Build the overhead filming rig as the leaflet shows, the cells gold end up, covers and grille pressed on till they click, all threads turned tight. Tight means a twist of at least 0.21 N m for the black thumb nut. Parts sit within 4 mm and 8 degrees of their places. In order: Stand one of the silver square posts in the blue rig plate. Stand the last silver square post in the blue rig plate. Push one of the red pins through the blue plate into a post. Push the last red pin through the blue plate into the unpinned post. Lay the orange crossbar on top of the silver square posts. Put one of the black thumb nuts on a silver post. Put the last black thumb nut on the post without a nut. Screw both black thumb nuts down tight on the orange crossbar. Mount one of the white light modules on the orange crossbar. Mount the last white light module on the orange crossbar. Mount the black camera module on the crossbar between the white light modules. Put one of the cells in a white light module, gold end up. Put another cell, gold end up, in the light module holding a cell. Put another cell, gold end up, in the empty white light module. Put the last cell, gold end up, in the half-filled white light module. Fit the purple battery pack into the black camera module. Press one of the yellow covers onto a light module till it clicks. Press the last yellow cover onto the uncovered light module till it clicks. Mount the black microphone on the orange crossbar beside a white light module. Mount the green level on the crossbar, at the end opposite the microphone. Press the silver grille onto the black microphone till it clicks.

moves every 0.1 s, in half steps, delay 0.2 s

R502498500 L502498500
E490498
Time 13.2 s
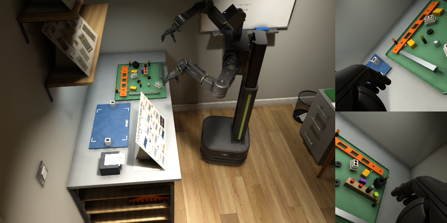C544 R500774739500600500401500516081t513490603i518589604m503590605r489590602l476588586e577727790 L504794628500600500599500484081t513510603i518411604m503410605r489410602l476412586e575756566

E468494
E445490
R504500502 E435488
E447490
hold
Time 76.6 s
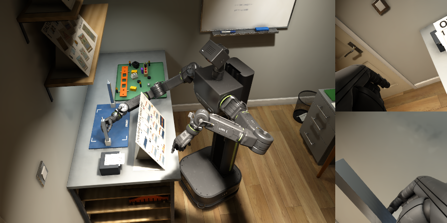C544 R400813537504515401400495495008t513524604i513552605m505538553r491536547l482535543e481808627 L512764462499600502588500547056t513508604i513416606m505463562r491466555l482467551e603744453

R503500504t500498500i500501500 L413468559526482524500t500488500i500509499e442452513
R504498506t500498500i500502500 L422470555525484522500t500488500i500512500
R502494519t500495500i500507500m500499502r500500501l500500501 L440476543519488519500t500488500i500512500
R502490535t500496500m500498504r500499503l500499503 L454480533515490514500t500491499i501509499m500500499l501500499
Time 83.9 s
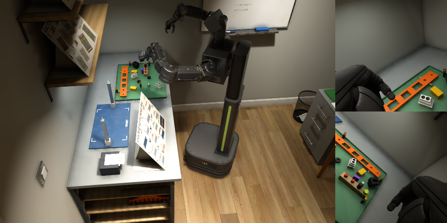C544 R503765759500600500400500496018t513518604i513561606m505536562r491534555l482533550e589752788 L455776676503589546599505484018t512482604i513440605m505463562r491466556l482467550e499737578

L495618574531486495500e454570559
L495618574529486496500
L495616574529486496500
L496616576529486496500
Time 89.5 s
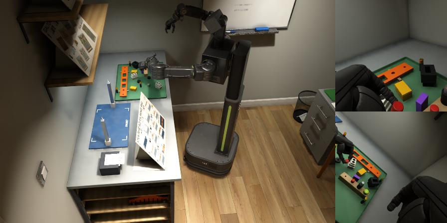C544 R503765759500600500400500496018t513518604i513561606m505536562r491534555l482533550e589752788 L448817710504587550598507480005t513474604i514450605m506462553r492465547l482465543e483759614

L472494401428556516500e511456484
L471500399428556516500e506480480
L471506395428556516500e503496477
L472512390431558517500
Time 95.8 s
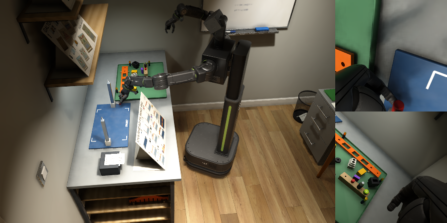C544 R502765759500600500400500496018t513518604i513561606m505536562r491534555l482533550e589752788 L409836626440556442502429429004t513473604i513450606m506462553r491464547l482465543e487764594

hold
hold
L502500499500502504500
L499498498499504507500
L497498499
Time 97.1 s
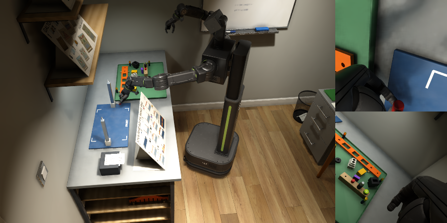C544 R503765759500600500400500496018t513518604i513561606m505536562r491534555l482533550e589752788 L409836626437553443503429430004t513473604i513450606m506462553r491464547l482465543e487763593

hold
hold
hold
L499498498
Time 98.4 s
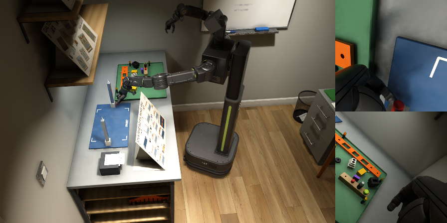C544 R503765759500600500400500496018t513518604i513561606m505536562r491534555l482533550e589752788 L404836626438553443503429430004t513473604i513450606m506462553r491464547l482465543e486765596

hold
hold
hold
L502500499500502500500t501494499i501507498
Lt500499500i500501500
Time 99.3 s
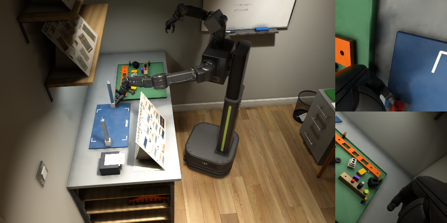C544 R503765759500600500400500496018t513518604i513561606m505536562r491534555l482533550e589752788 L403836626437553444503429430007t513474605i513448606m506462553r491464547l482465543e486766597

L515488509t500506500i500493500m500501502r500500501l500501502e500486500
L525480517502498499500t500505500m500502504r500501503l500501503
L535468526504496500500t500502500i499497499m500502506l501502503
L545460533509492496500m500501506r500501505l501501504
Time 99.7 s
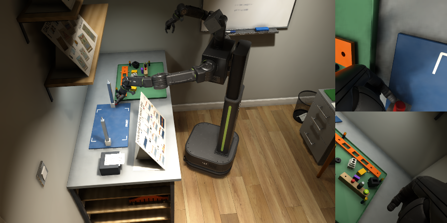C544 R503765759500600500400500496018t513518604i513561606m505536562r491534555l482533550e589752788 L403835627437553444503429430013t513479605i513443606m506463554r491464548l481466544e486765597

L559444540519484494500m500499505
L576430543528474490500r500500503l500500503
L589414544537466486500r500500502
L599402542543460483500e522454451
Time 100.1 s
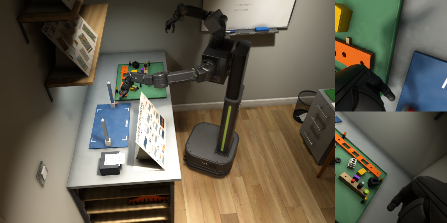C544 R503765759500600500400500496018t513518604i513561606m505536562r491534555l482533550e589752788 L411829632441558444505434425014t513479605i512442605m506464561r491466553l482467548e487760594

L605398540548456481500m500500501r500500501e527456447
L606396539552454479500
L607396534553452477500r500501501l501500501
L608396532553452477500
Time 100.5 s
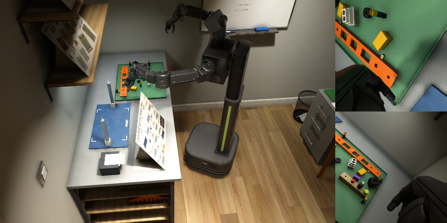C544 R503765759500600500400500496018t513518604i513561606m505536562r491534555l482533550e589752788 L426814639458575449518452414014t513479605i512442605m506463562r491466555l482467549e490753586

L609396531553452477500
L609396531553452477500
L607400530553452477500
L602404528549454478500
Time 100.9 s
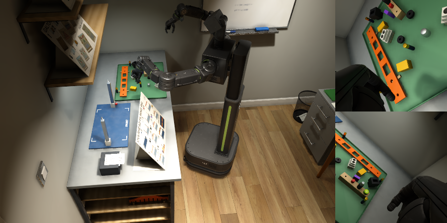C544 R503765759500600500400500496018t513518604i513561606m505536562r491534555l482533550e589752788 L444799645478591465536475410014t513479605i512442605m506464562r491466556l482467550e496750576

L589416524545460483500e532488464
L578428523538466483500
L563442519531474486500
L550456515524480490500
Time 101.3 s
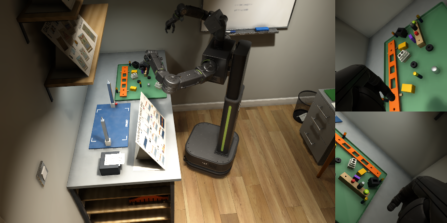C544 R503765759500600500400500496018t513518604i513561606m505536562r491534555l482533550e589752788 L460785650493599487556493417014t513479605i512442605m506464562r491466556l482467550e502748568

L532472508515488494500
hold
hold
hold
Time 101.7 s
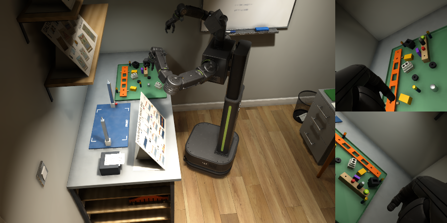C544 R503765759500600500400500496018t513518604i513561606m505536562r491534555l482533550e589752788 L467778653499600499564500423014t513479605i512442605m506464562r491466556l482467550e505747565

hold
B499503500
B495511500
B489523500
B483535500
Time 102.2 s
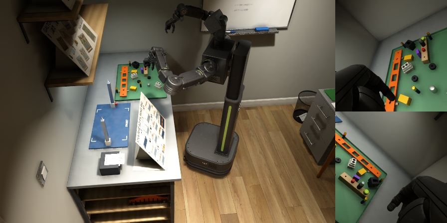C544 R503765759500600500400500496018t513518604i513561606m505536562r491534555l482533550e589752787 L467778653500600500564500424014t513479605i512442605m506464562r491466556l482467550e505747564

B479545500
B476553501
B473557501
B472559500
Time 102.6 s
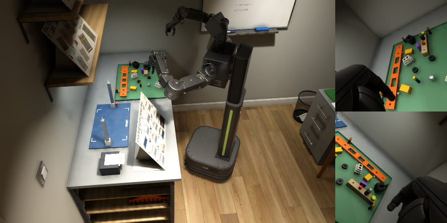C544 R503765745500600499400500496018t513518604i513561606m505536562r491534555l482533550e589752773 L468778639500600500564500424014t513479605i512442605m506464562r491466556l482467550e506747549

B473558500
B475554500
B478547501
B482539501
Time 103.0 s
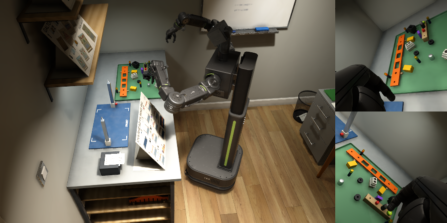C544 R504765717500600500400500496018t513518604i513561606m505536562r491534555l482533550e590752746 L469778611500600500564500424014t513479605i512442605m506464562r491466556l482467550e507747523

B487528500
B493515500
hold
L504498509
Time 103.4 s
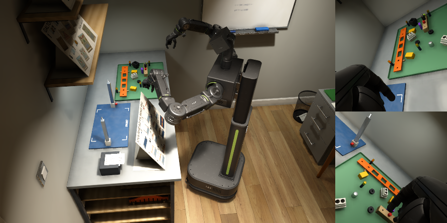C544 R504765698500600500400500496018t513518604i513561606m505536562r491534555l482533550e590752728 L469778592500600501565501424014t513479605i512442605m506464562r491466556l482467550e507747504

hold
hold
hold
hold
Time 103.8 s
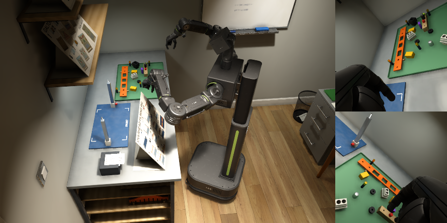C544 R504766699500600499400500496018t513518604i513561606m505536562r491534555l482533550e590752726 L469778592500600500565500424014t513479605i512442605m506464562r491466556l482467550e507747503

hold
hold
hold
hold
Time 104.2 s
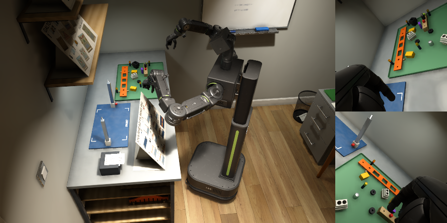C544 R504765697500600500400500496018t513518604i513561606m505536562r491534555l482533550e590752726 L469778591500600500565500424014t513479605i512442605m506464562r491466556l482467550e507747503

hold
R489518509494516507500t500501500i500497499e510502502
R475538524487532514500t500506499i500493498m500500499r500500499l501500499e519510505
R461564536480552524500t500502500i500497500m500500501r500499500l501500500e525522507
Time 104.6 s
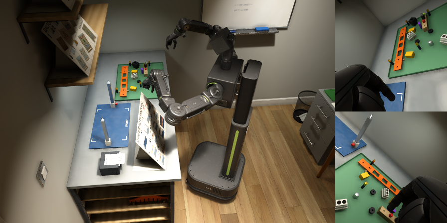C544 R504765698500600500400500496018t513518604i513561606m505536562r491534555l482533550e590752726 L469778592500600500565500424014t513479605i512442605m506464562r491466556l482467550e507747503

R454578546476564530500t500503500i500498500m500500501
R450588550473572533500t500508499i501493499m500500498r500500499l500500499
R446592552472576536500t500501500i500499500m500501500r500501500l499500500
R446594552470576537500t500498501i500503501m500500501r500500501l500500501
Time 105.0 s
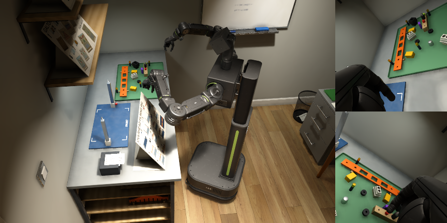C544 R498773702489599492402491519013t513521604i513557605m505536563r491534555l482533550e593754727 L469778592500600500565500424014t513479605i512442605m506464562r491466556l482467550e507747503

R446596552470578537500m500500501r500500501l500500501
R446596552470578537500
R445596550471578539500t500499500
R443596551471580539500
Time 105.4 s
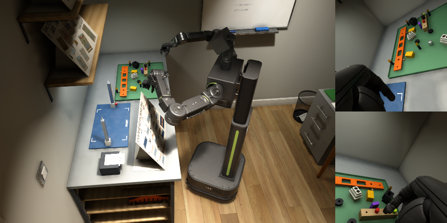C544 R489788710467593486421481558012t513522605i513557605m505537562r491534556l482533550e593762728 L469778592500600500565500424014t513479605i512442605m506464562r491466556l482467550e507747503

R443598549471580539500
R440600548471580539500i499500500
R437602547472580536500
R434600544474576535500
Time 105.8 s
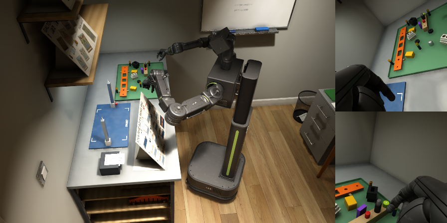C544 R479802719444582490457481588013t513521605i513558606m505537562r491534556l482533550e586772726 L469778592500600500565500424014t513479605i512442605m506464562r491466556l482467550e507747503

R432596540475570533500e401568436
R435584532479558527500
R442570523485544520500
R453552516492528512500
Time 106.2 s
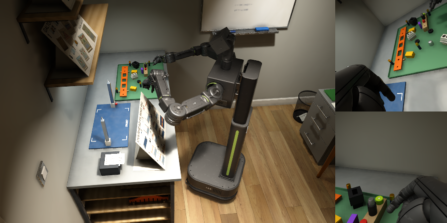C544 R467818727429570505499492600013t513521605i512558606m505537562r491534556l482533550e572784719 L469778592500600500565500424014t513479605i512442605m506464562r491466556l482467550e507747503

R465538509497516508500
R478522505
R490512502
hold
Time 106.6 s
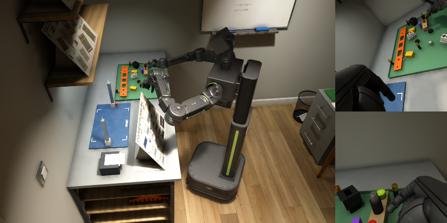C544 R458827730425564514518500598013t513521605i512558606m505537562r491534556l482533550e561789710 L469778591500600500565500424014t513479605i512442605m506464562r491466556l482467550e507747503

hold
hold
hold
hold
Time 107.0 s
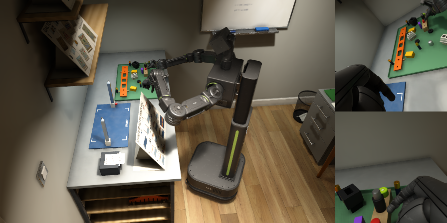C544 R457829730424563515520500598013t513521605i512558606m505537562r491534556l482533550e559790708 L469778591500600500565500424014t513479605i512442605m506464562r491466556l482467550e507747503

hold
R503500501
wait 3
R490508502499500498500
R480518504t500504500i500496500
R474524505t500506500i501494500
R476522504i501494500
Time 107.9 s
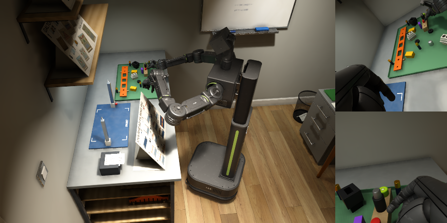C544 R456830731424564515520500598013t513521605i512557606m505537562r491534556l482533550e559790708 L469778592500600500565500424014t513479605i512442605m506464562r491466556l482467550e507747503

R484514503t500505500i501494500
R492508501t500505500i501494500
Rt500502499i500497499
R498502501t501506498i501493497m500500499r500500499l501500499
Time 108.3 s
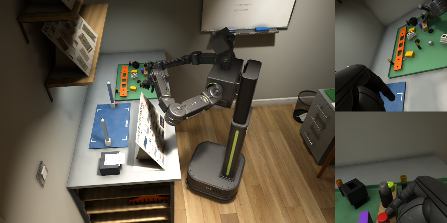C544 R452833732425564515520500598004t513527605i513551606m505537562r491534556l482533550e555791703 L469778591500600500565500424014t513479605i512442605m506464562r491466556l482467550e507747503

Rt501510496i501488495m500500497r500500497l501500498
Rt501512496i502488496
Rm500500497l501500498
Rm500500497r500500498l501500498
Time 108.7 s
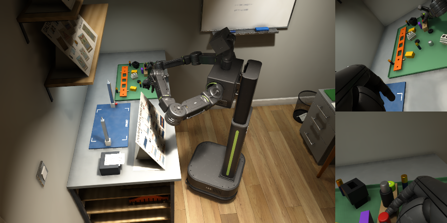C544 R452834732425564515520500598003t513527604i513550605m505537560r491534554l482533549e554792702 L469778591500600500565500424014t513479605i512442605m506464562r491466556l482467550e507747503

Rr500500498
Rm500500497r500500498l500500498
R500492500
R500476500t502511497m500500498r500500498l500500498
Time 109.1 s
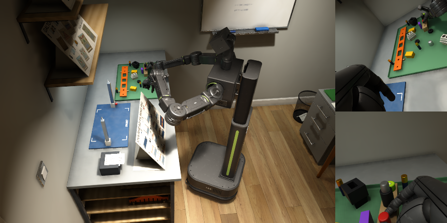C544 R452834732425564515520500598003t512528604i514551606m505537557r492534552l483533547e554792702 L469778591500600500565500424014t513479605i512442605m506464562r491466556l482467550e507747503

R502460499i501488496m500500498r500500498
R508446499500498500500e507476521
R524442496501496497500e521472534
R549442492503492492500m500501499r500501499l500501499
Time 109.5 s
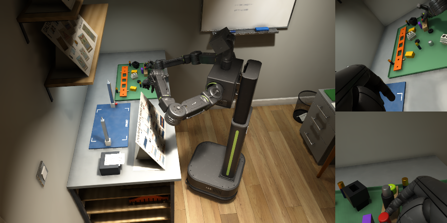C544 R451831732425564515520500598003t512528604i513550606m506537554r492534549l482533545e554791703 L469778592500600500565500424014t513479605i512442605m506464562r491466556l482467550e507747503

R580442494507488486500
R608440497509482481500t500506498i501495498m500501499r500501499
R624442501512478477500t499497502i499504502m500499509r500500507l500499506
R599460503510482483500t499500502i500501502
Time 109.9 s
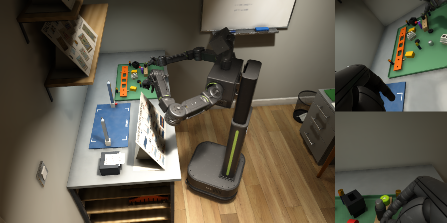C544 R459821730427567513515497599000t514534603i514543603m506538553r492534548l482534544e560786710 L469778591500600500565500424014t513479605i512442605m506464562r491466556l482467550e507747503

R562478502t499501501e550478531
Rt500504500i501496500
Rt500504499i500496499
Rt501509497i501491497m500500498r500500498l500501499
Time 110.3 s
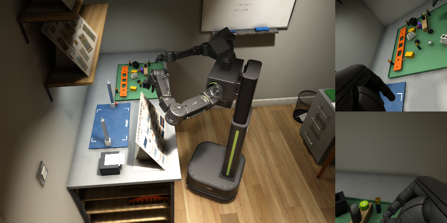C544 R474815731432572511506491599000t513534605i514545606m506537562r492534555l482533550e575782720 L469778592500600500565500424014t513479605i512442605m506464562r491466556l482467550e507747503

Rt500506498i500495498m500500497l501500498
Ri501495498
R516490513498500501500t500502499i500498499m500500499
R532478530494500501500t500495500i499505500m500500501r500500501l500500501
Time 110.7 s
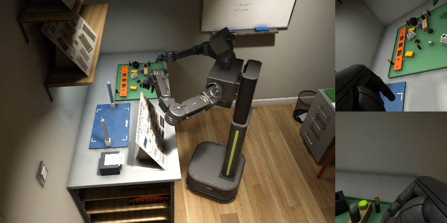C544 R474816731432573511506491599000t512535604i514544605m506537560r492534554l482533548e576781721 L469778592500600500565500424014t513479605i512442605m506464562r491466556l482467550e507747503

R556466554489500500500t500487500i499512500m500500503r500500502
R578456571486500502500t501487500i499512500
R597454582485500500500t500491500i499509500l500500501
R608454584485500500500t500496500l500500501
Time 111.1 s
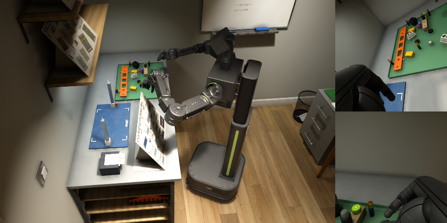C544 R479812736432573508506494600004t512527604i513551605m506537561r492534555l482533549e580780723 L469778592500600500565500424014t513479605i512442605m506464562r491466556l482467550e507747503

R616460583488502497500e611456520
R619466579489504494500e614458512
R625474577491504493500e606460504
R628478573492506491500e608462497
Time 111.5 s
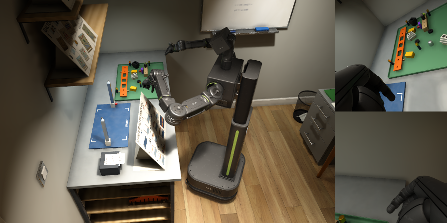C544 R496806749433574503506502600013t513521604i513557605m506537562r492534555l482533550e598774727 L469778592500600500565500424014t513479605i512442605m506464562r491466556l482467550e507747503

R632484569493506488500
R633490565494508485500
R635494559495510483500
R635498555494512481500
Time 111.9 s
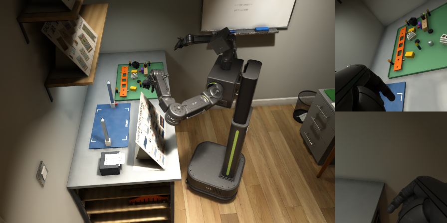C544 R516803761437577501510506599013t512521604i512557605m506537562r492534555l482533550e615768727 L469778592500600500565500424014t513479605i512442605m506464562r491466556l482467550e507747503

R638500552493512479500
R639504549493514479500
R639504544494514476500
R640504542493514475500
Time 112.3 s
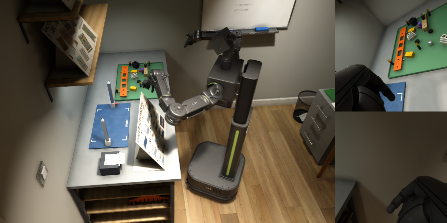C544 R538803770445583502516508598013t512521604i512557605m506537562r492534555l482533550e629763724 L469778592500600500565500424014t513479605i512442605m506464562r491466556l482467550e507747503

R642504537493516473500
R642506532493518473500
R643504528493518473500e551480467
R643504523490520472500e544484470
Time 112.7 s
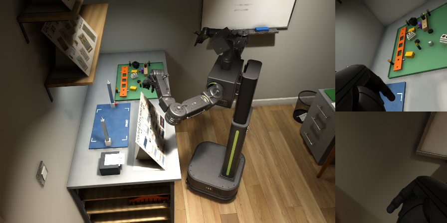C544 R560804777456590503525509596013t512521604i512557605m506537562r492534555l482533550e640758719 L469778592500600500565500424014t513479605i512442605m506464562r491466556l482467550e507747503

R643502519489520470500
R644502516489520470500
R646502509488522468500
R646500505488522468500e528456468
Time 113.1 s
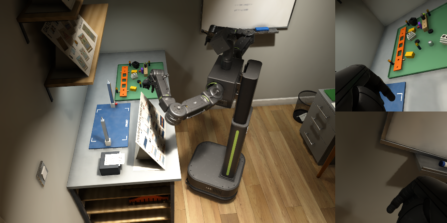C544 R583805781471596502537509592013t512521604i512557605m506537562r492534555l482533550e648755714 L469778592500600500565500424014t513479605i512442605m506464562r491466556l482467550e507747503

R645498498487524469500e514434472
R646496496487524469500e507422471
R644494490487526469500e497418473
R643492484485526470500e494430476
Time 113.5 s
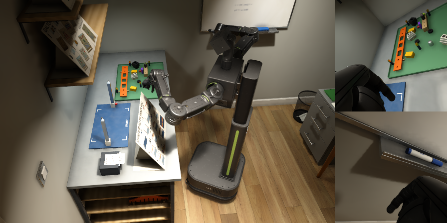C544 R607806782487599498549508587013t512521604i512557605m506537562r492534555l482533550e653748709 L469778592500600500565500424014t513479605i512442605m506464562r491466556l482467550e507747503

R642492476485526470500e489432479
R641492469483528470500e488442481
R640494461480528469500e480442485
R638496456478530470500e480452489
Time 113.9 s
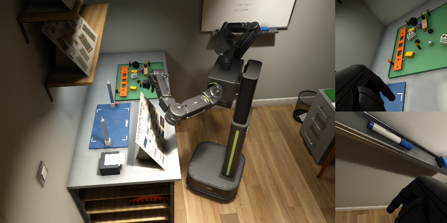C544 R630805779503599490562506578013t512521604i512557605m506537562r492534555l482533550e653736704 L469778592500600500565500424014t513479605i512442605m506464562r491466556l482467550e507747503

R636498448479530472500e484462489
R633502440477532473500e482464493
R629506431475532474500e481470495
R625508422474532474500e485480500
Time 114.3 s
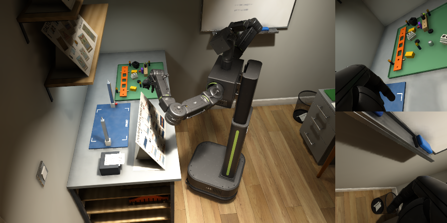C544 R652805772516596478575503566013t512521604i512557605m506537562r492534555l482533550e651728702 L469778592500600500565500424014t513479605i512442605m506464562r491466556l482467550e507747503

R617512417473530477500e480482504
R606514413472530480500e480488509
R592514416473528483500e484496509
R577516421474524485500
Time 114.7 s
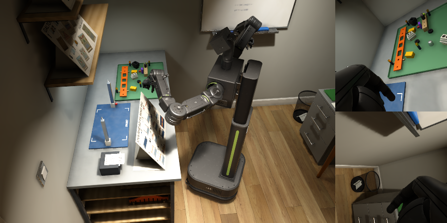C544 R672807760523589462585501553013t512521604i512557605m506537562r492534555l482533550e648724701 L469778592500600500565500424014t513479605i512442605m506464562r491466556l482467550e507747503

R561516430477520488500e491506510
R550514439481516491500e485504515
R535510454486512493500e482500514
hold
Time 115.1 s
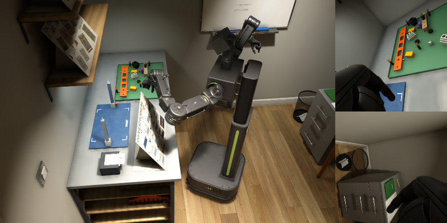C544 R684809747523582447591500541013t512521604i512557605m506537562r492534555l482533550e646724702 L469778592500600500565500424014t513479605i512442605m506464562r491466556l482467550e507747503

R510502487
hold
hold
hold
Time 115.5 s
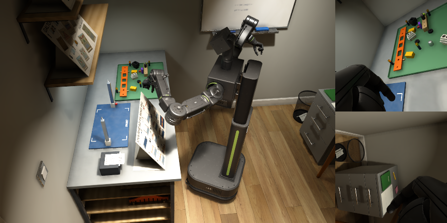C544 R687810743523578442593500537013t512521604i512557605m506537562r492534555l482533550e644724704 L469778592500600500565500424014t513479605i512442605m506464562r491466556l482467550e507747503

hold
hold
R499500498
R498500496
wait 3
B500500501
B500499504
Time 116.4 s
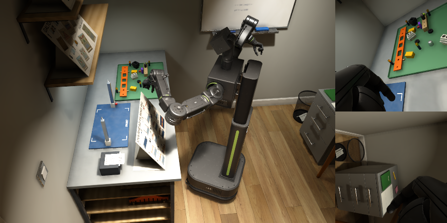C544 R687810743523578442593500537013t512521604i512557605m506537562r492534555l482533550e644724704 L469778592500600500565500424014t513479605i512442605m506464562r491466556l482467550e507747503

B500497511
B500495518
B500494525
B501492532
